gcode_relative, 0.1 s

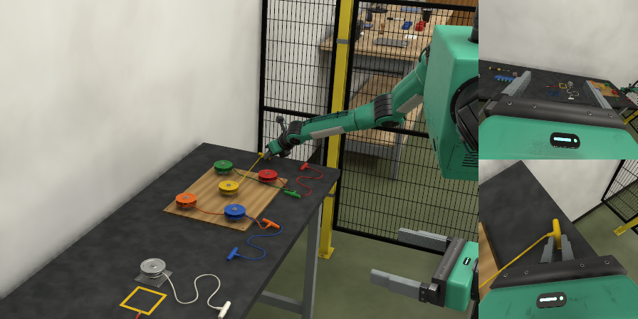R 606 -751 21, 53 -46 -71, -66 -75 -1, 13. L 283 621 503, 91 -40 -7, -40 -91 7, 110. Base. Camera 406 1415 1020, 13 -90 -42, -99 -15 2

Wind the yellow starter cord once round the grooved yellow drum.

T1 G91 G1 X0.1 Y0.4 Z0.1 A0.1 B0.0 C-0.2 S34.0
